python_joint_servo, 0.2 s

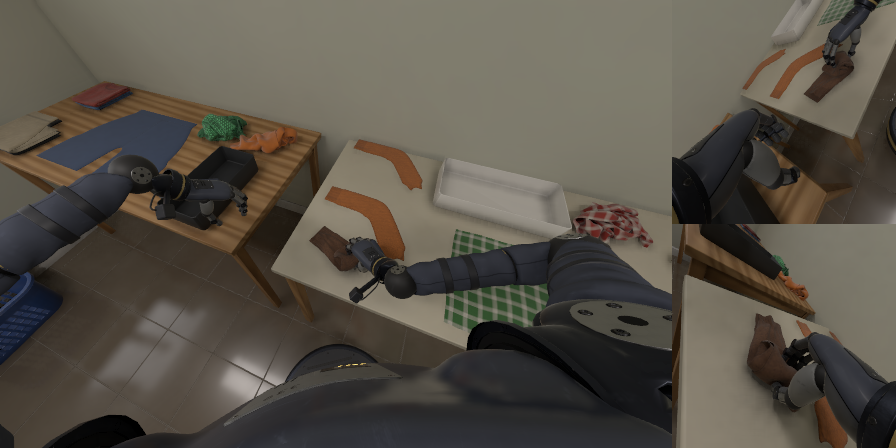R joints 39 53 -95 121 -21 -58 91, 413 -139 824, 27 7 -96, 92 26 28, 36, tips 16 26 123, 21 77 125, 4 78 125, -12 77 121, -28 79 109. L joints 67 54 -75 95 96 -55 -33, 541 190 977, -1 0 -100, -39 92 0, 50, tips 15 -14 124, 21 -79 126, 4 -79 125, -13 -79 122, -28 -82 109. Torso joints 767. Base. Head -12 55. Camera 120 -15 1468, 56 -12 -82, -21 -98 0
right.servo_j([0.686, 0.921, -1.666, 2.117, -0.363, -1.015, 1.593])
right.gripper.move(0.036)
right.move_thumb(0.016, 0.026, 0.123)
right.move_index(0.021, 0.077, 0.125)
right.move_middle(0.004, 0.078, 0.125)
right.move_ring(-0.012, 0.077, 0.121)
right.move_little(-0.028, 0.079, 0.109)
left.servo_j([1.174, 0.934, -1.316, 1.666, 1.672, -0.962, -0.572])
left.gripper.move(0.050)
left.move_thumb(0.015, -0.014, 0.124)
left.move_index(0.021, -0.079, 0.126)
left.move_middle(0.004, -0.079, 0.125)
left.move_ring(-0.013, -0.079, 0.122)
left.move_little(-0.028, -0.082, 0.109)
torso.move(0.767)
base.move(0.000, 0.000, 0.000)
head.move(-0.210, 0.961)

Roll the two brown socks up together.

right.servo_j([0.676, 0.918, -1.662, 2.109, -0.394, -1.012, 1.607])
right.gripper.move(0.000)
right.move_thumb(0.018, 0.052, 0.114)
right.move_index(0.020, 0.060, 0.122)
right.move_middle(0.004, 0.067, 0.123)
right.move_ring(-0.012, 0.071, 0.121)
right.move_little(-0.028, 0.073, 0.109)
left.move_index(0.021, -0.080, 0.126)
